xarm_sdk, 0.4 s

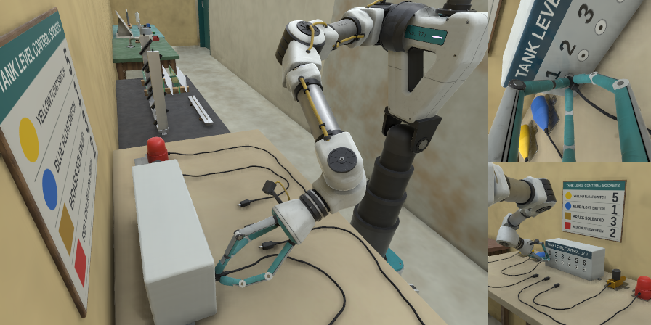R 692 234 61, 87 1 -50, -50 0 -87, 11, tips 0 -6 197, 13 6 199, -13 6 199. Base. Camera 793 578 535, -32 -78 -53, -93 36 3
arm.set_servo_cartesian([692.4, 234.3, 60.9, -120.1, 0.0, -89.6])
arm.set_gripper_position(52)
arm.move_thumb(0.0, -6.3, 196.6)
arm.move_index(12.8, 6.1, 199.0)
arm.move_middle(-13.3, 6.4, 199.3)
base.move(0.0, 0.0, 0.0)

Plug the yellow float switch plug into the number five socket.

arm.set_servo_cartesian([691.4, 234.4, 61.3, -120.1, 0.0, -89.6])
arm.set_gripper_position(126)
arm.move_thumb(0.0, -19.0, 198.9)
arm.move_index(17.8, 9.1, 199.0)
arm.move_middle(-17.4, 9.8, 199.7)
base.move(-0.1, 0.1, 0.0)
